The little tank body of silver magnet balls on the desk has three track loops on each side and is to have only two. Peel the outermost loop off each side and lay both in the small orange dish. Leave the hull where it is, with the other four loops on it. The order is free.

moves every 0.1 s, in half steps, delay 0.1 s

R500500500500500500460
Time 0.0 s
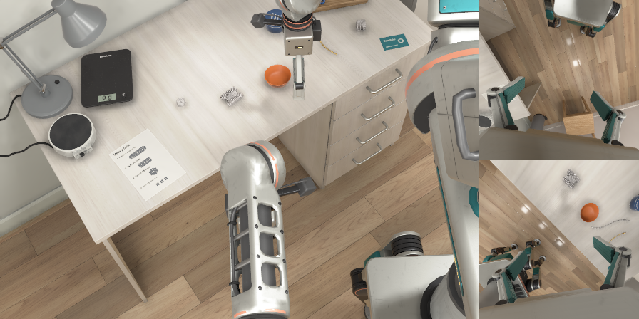C560 R519792474500600500498500600144e587681494 L496767359500600500502500400144e506707275

R492504504500498500460
R477512511500498500460
R453524520500488500460
R427534529500478500471
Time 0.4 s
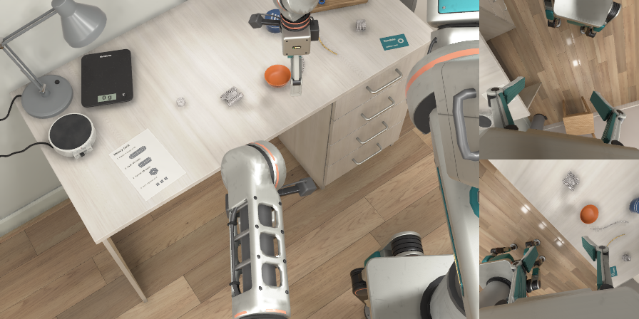C560 R517793475500600500497500600104e586682494 L496767359500600500502500400144e507707275

R409544538500464500500
R400550543500458500500
R398554545500454503500
R397558547500452503500
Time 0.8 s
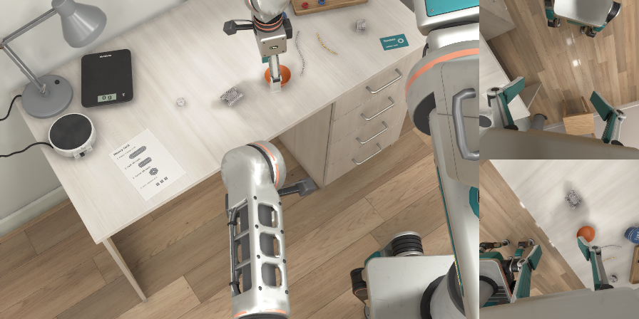C560 R502801482502600499476501597076e575693499 L496767359500600500502500400144e506707275

R400562543500452503500
R401568542500452503500
R411574537500454503500
R423578531501458506500
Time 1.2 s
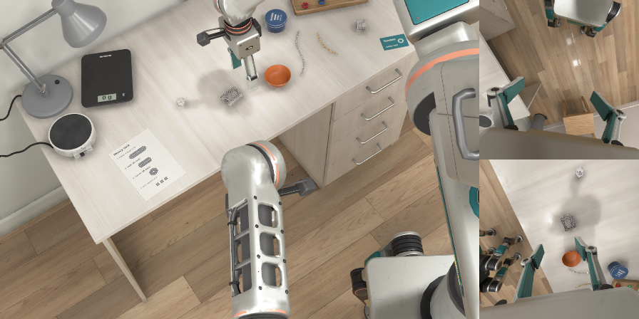C560 R485812489502600500450501587075e559705500 L496767359500600500502500400144e507707275

R446572523502468504500
R466562513502480504500
R484542505
hold
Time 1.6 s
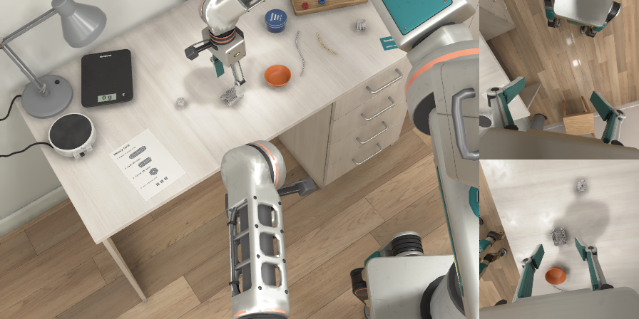C560 R476824493501600500435501576075e547713496 L496767359500600500502500400144e507707275

R497506500
R497500500499500502500
hold
hold
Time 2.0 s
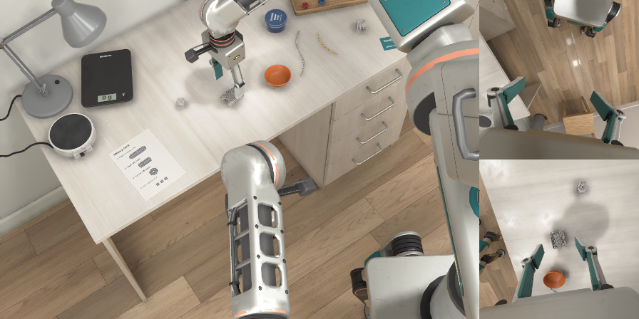C560 R475825493500600500435500576075e546714496 L496767359500600500502500400144e507707275

R501504498500500500496
R502516497
R505534496500498500500
R505550496
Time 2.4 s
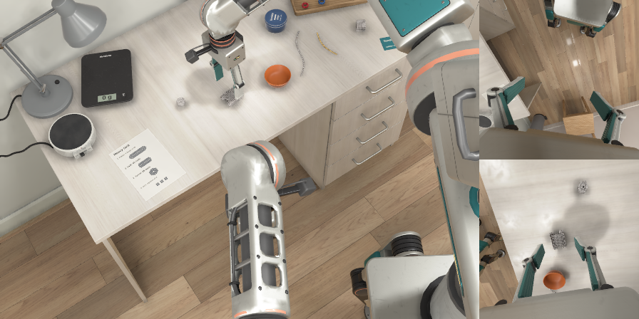C560 R476827493500600500435500576071e546714496 L496767359500600500502500400144e507707275

R502556497
R501550498
R500540500
R500524500
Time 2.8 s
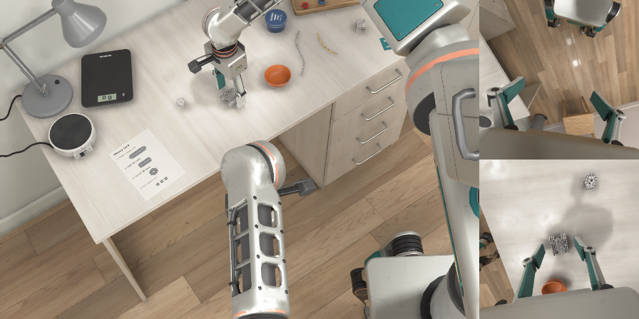C560 R476836493500600500434500575071e543718495 L496767359500600500502500400144e506707275

R500510500502500501460
R500504500502500501460
R500502500500500500460
hold
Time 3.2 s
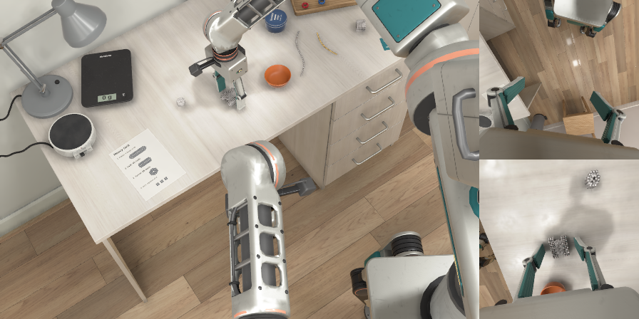C560 R476838493500600500434500575066e542719494 L496767359500600500502500400144e507707275

R500500500500500500460
R500500500500500500460
hold
hold
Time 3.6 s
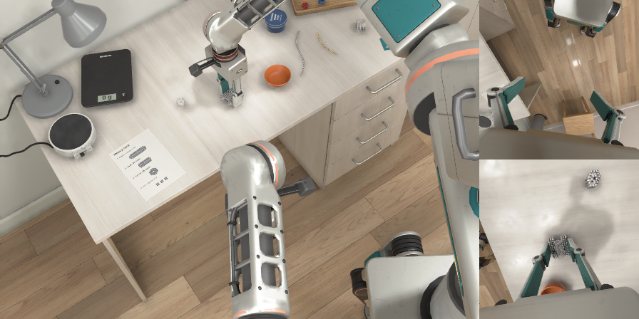C560 R476838493500600500434500575040e542720494 L496767359500600500502500400144e507707275

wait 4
R500498500
R500482500
R498464499
R497438493498510499500
R499426487497522498500
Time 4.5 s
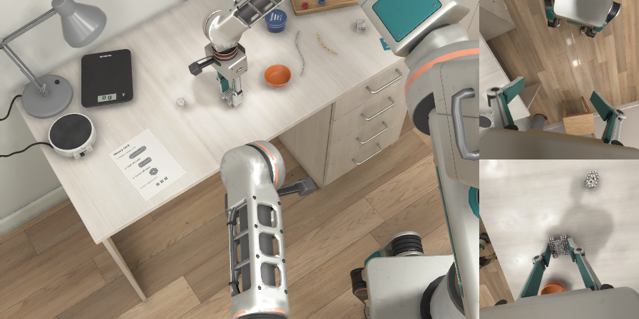C560 R476836493500600500434500575040e543719495 L496768359500600500502500400144e506707275

R498430482494534495500
R501442478492542494500
R498454476490546493500
R499460474490546493500
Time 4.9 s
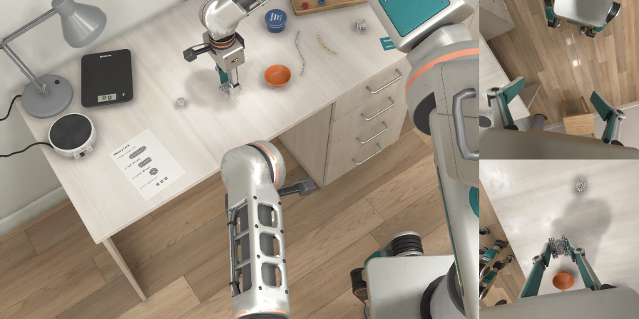C560 R476824490501600497448503585040e545713495 L496767359500600500502500400144e507707275

R498464472490546493500
R498466469491546491500 L499500502500500500460
R499468464491546491500 L498508513502500501460
R497470463493546490500 L493516527504498501460
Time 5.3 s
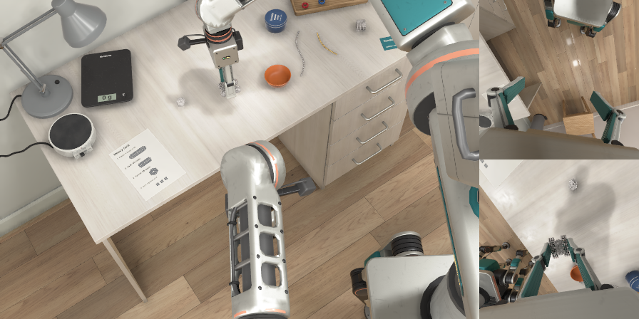C560 R475818485504599491474510596040e545709494 L496767359500600500502500400144e507707275

R498474462493546490500e494490491 L489528549514496505460
R498474462493546490500e498494496 L483534564523492509460
R498478459493546490500e502506501 L483538574533490512460
R498478459494544488500e499504502 L483536574539488514460e489552495
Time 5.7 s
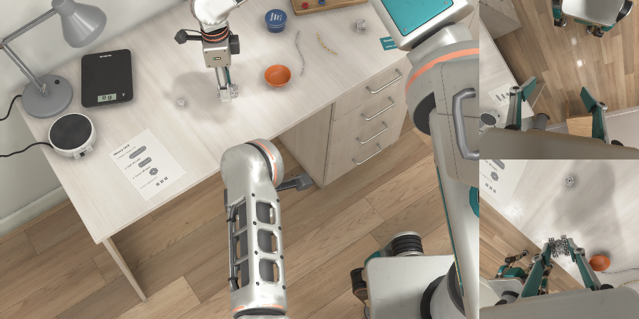C560 R475813479506599485502515599040e544706492 L494771366498600506505506400103e505712278

R497480456492544487500e497510500 L482536573542488513460e488584482
R497482456492544487500e497508500 L480534572544486514476
R500484456493546485500e493512500 L483536572545488513500
R497488456493546485500e496508499 L481538570543488512500
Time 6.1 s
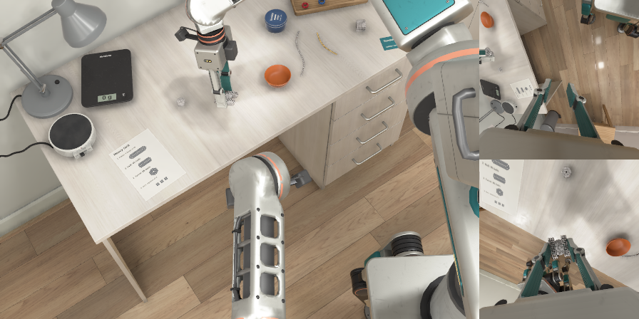C560 R474809472508597479530518594040e544707492 L491778379489595529510530405038e503725276

R496486455495544484500e494510498 L481536570543488512500
R497486456495544484500e489506495 L483534572543488512500
R498490454495544484500e489506495 L482534573545488510500
R498492454496544482500e491508496 L480536572546490508500
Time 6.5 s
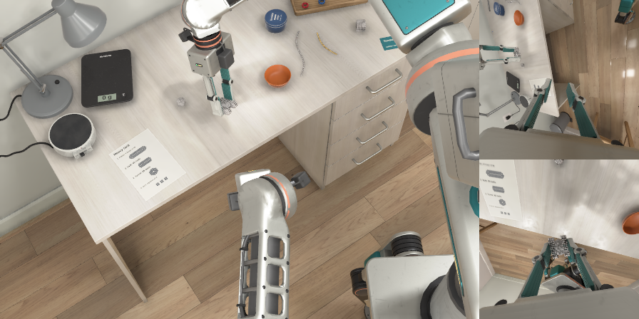C560 R474807464511596473555517582040e542708492 L488784391480584551514553417038e503741275

R497490453496544482500e491508496 L482534573546490508500
R498490454496544482500e488512496 L483532572546490508500
R497492453496544482500e487506493 L481532570546492508500
R497494453495542479500e484502488 L480534569544492507500
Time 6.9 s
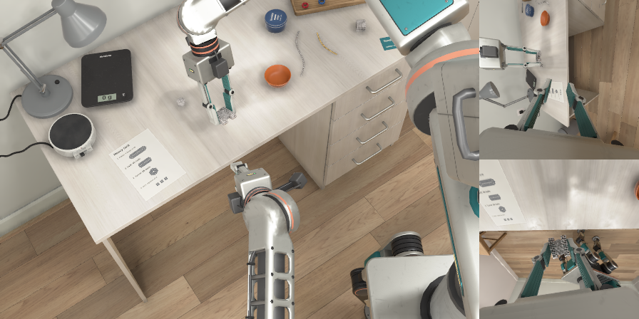C560 R473806456513594468576511564040e540709491 L485790404474567569516574435038e507760275

R496492450497540480500e485502489 L477534570540494507500
R498492449497534483500e484502488 L478532568535494506500
R498492452498526489500e489502492 L479528559524496505500
R497494456497516493500 L484524545515496503500
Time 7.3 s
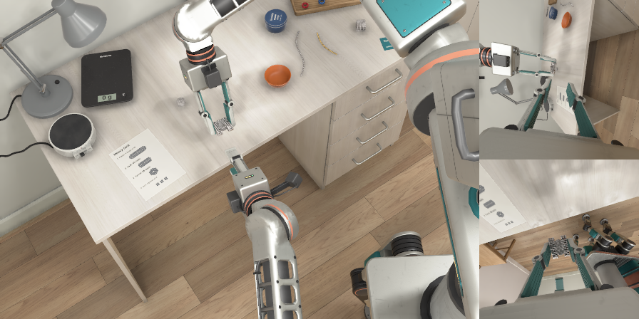C560 R473805447515592463590503543040e538710489 L481795416469548582516588455038e515778280

R499496470498508496500 L490514525
R501498486 L496508512
L499502502500500500500
hold
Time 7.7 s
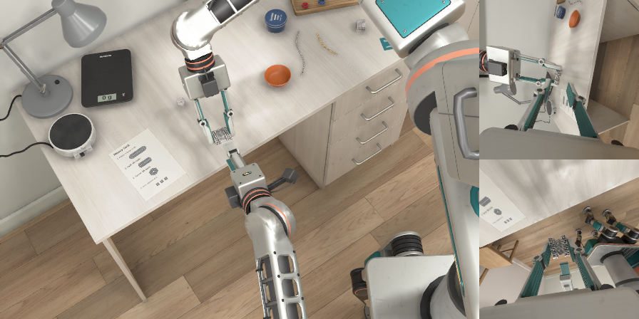C560 R472804442515591461593500536040e536710488 L479799422467542585515591461038e519783285

L500500500
hold
hold
hold
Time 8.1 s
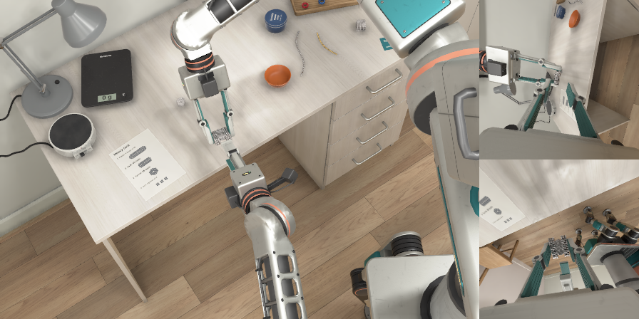C560 R472804441515591460593500536040e536710488 L479799422467542584515591461038e519783285

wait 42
Le486484495
Le474464491
Le467448488
Le468444489
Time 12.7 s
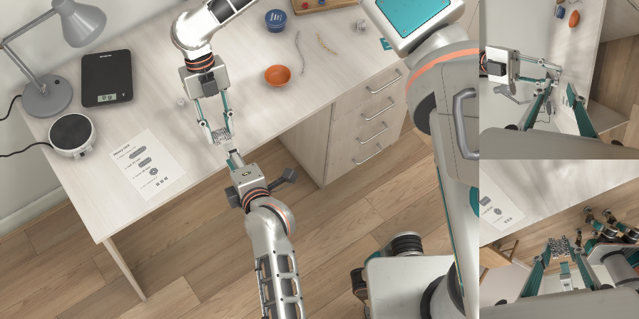C560 R472804441515591460593500536040e536710488 L479799422467542584515591461038e517780284

L496502509e478454504
L490506525e488472523
L480516545e498486548
L477524560
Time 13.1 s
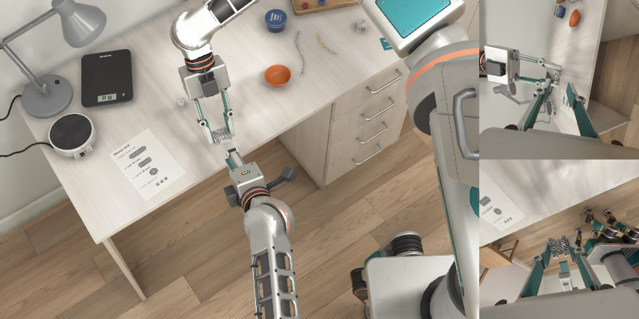C560 R472804441515591460593500536040e536710488 L479799423467542585515591461038e513773285

L475526561
L480524552
L485518538
L489514529
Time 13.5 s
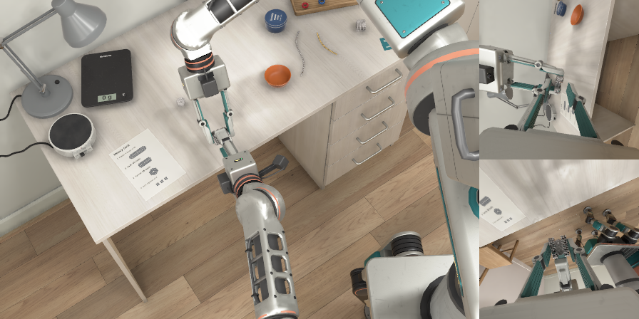C560 R472804442515591460593500536040e536710488 L475803433468542585515591461038e514771296

L493510520
hold
hold
hold
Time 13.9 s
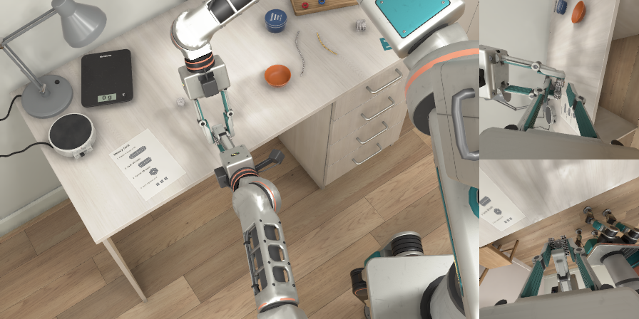C560 R472804442515591460593500536040e536710488 L473805437467542585516591461038e515771301

L500500500500500500462
hold
hold
hold
hold
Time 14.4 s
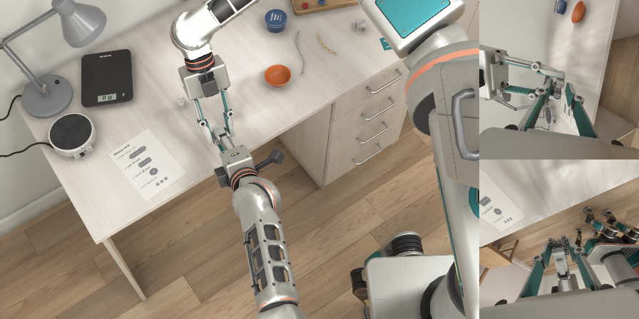C560 R472804442515591460593500536040e536710488 L473805437467542585516591461023e515771301

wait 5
R500498500500500500512
hold
hold
hold
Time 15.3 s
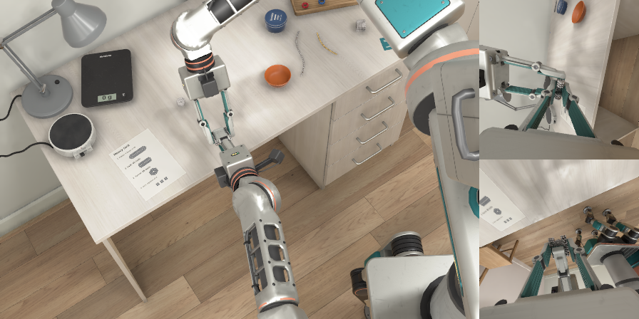C560 R472804441515591460593500536042e536710488 L473806437467542584516591461015e516771301

R499496502
R498488506
R495474511
R493458517e511492505
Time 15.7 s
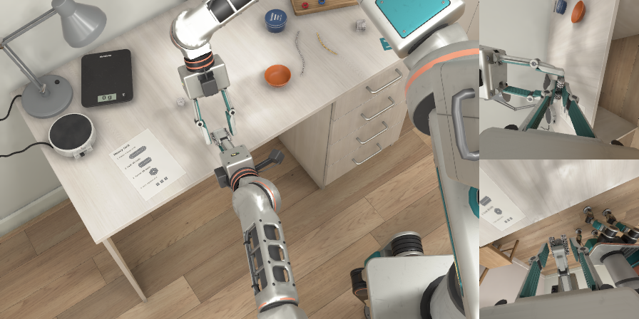C560 R472803442515591460593500536052e536710488 L473806437467543584516590460015e515771301

R490448517500500500474e511498508 L500498500499502504500
R491452516 L500500500495506514500
R493464510501500498500 L500500500488512526500
L500500500482520542500
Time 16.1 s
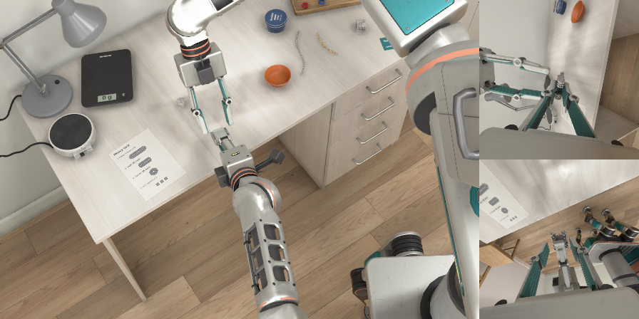C560 R471795445515591460593500536043e538709489 L473805438467542585513591460015e515770301

R497490500 L500498500477528555500
L500498500472536569500
L498498499469540577500
L498498499467542580500e485454504
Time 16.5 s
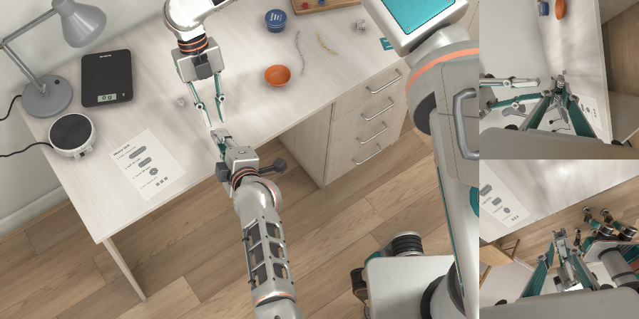C560 R470793445516591461593500536026e538708489 L473805438467542584479584450015e513764301

L501500498466542581500e492474501
L501500498466542581500e497492500
L500500500469540581500
L500498500470538575500e499494502
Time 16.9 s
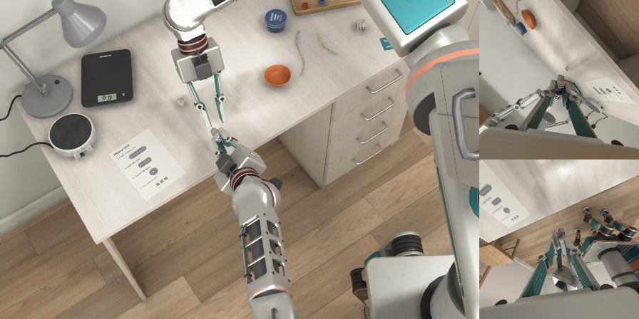C560 R470793445516591461593500536026e538708489 L473806437468543584432551448015e511758302

L500498500475532566500e499496502
L500500500478526551500e500502500
L500500500485518538500
L500498500492510521500
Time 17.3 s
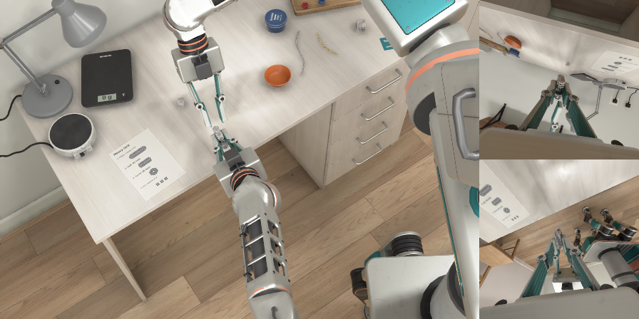C560 R470793445516591461593500536026e538708489 L473806437467542584409510460015e511757302

hold
hold
hold
R502512494 L500500500500500500500
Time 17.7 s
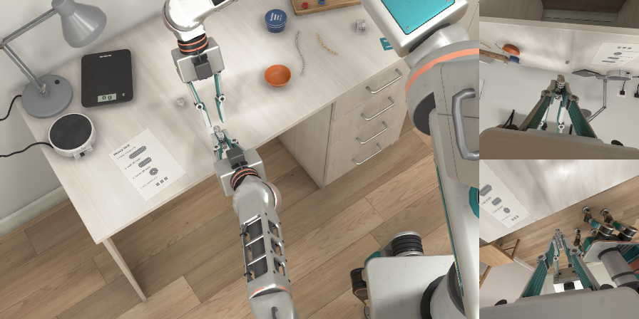C560 R470793445516591461593500536026e538708489 L473805437467542584407500464015e511757302

R505522489500500503500
R505528486
R505526489
R504522491
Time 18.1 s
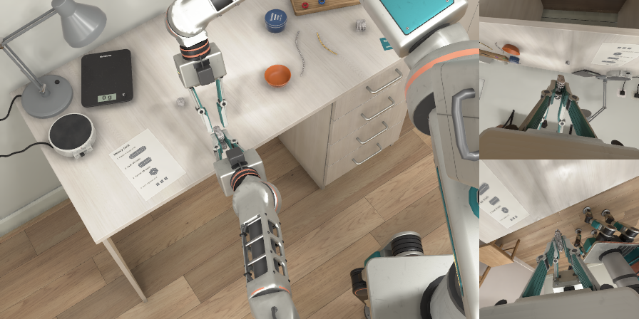C560 R471796443515591461593500536026e538709489 L473806437467542584407500464015e511757302

R503518492
R502512494
hold
hold
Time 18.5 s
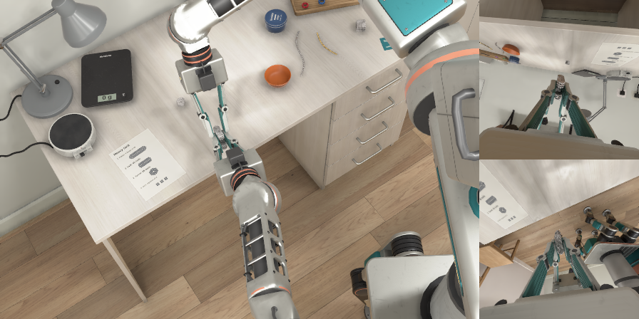C560 R471799442515591461593501536026e538710489 L473805437467542584407500464015e511757302

hold
R500500500500500500474
hold
hold
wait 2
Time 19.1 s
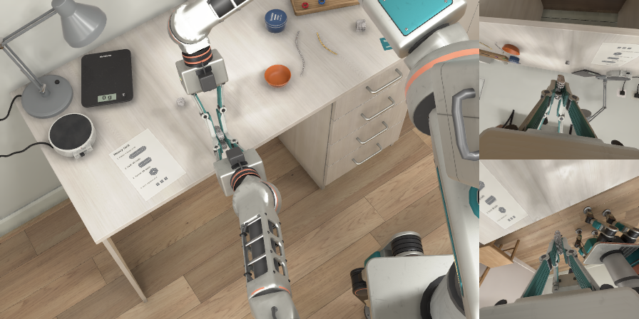C560 R471800442515591461593501536015e538710489 L473805437467542584407500464015e511757302

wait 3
R500500500499494502500
R500500500498488506500
R500500500497484508500
R500500500497484508500
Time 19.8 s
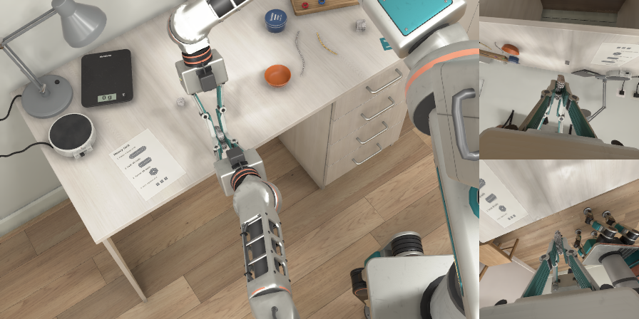C560 R471800442515591461592502539015e537710489 L473806437466542584407500463015e511758302

R500498500497482508500
R500500500497482508500
R502500501497480508500
R502500501496478509500
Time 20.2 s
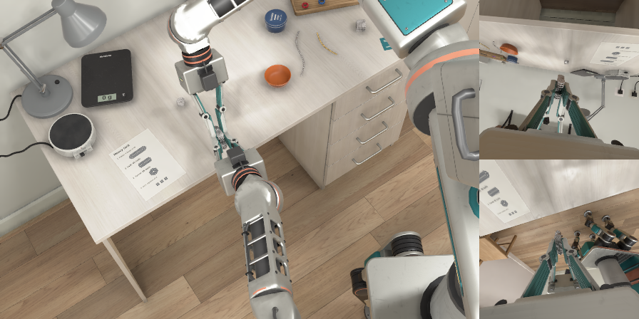C560 R471799442514591461588506546016e538711489 L473805437465542584408499462015e511758302

R500500500496476509500
R500500500496470512500
R498498499493460517500
R500500500491448523500
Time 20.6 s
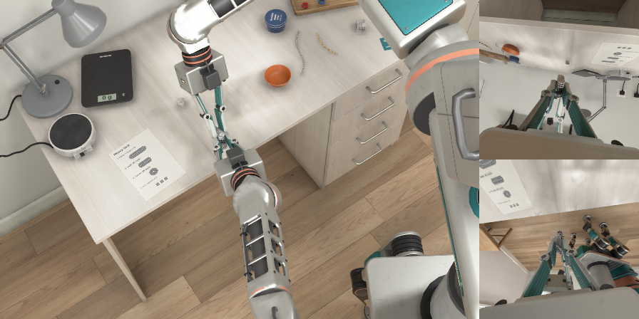C560 R471800442515591461579513560015e538712490 L473805437467542584407500463015e511758302

R500500500489434529500
R500500500488422533500e506530512
R500500500487418535500
R503500500485418534500
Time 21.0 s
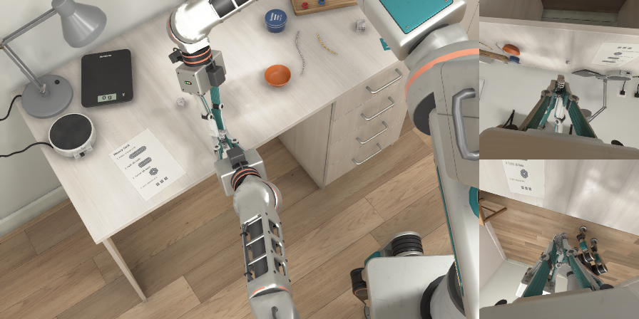C560 R471799442514591461546529584015e539715491 L473805438467542584407500463015e511757302

R502500501489430529500
R500498500491444523500
R500496500494460518500
R500496503496472512500
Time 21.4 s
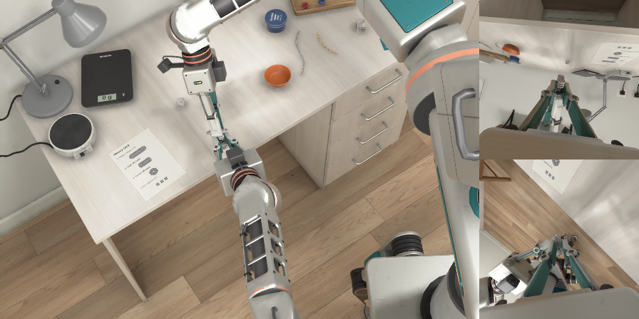C560 R471799442515591461504539592015e539719493 L473805437467542584407500464015e511757302

R499494504497482508500
R498490503
R496488505
R496484505
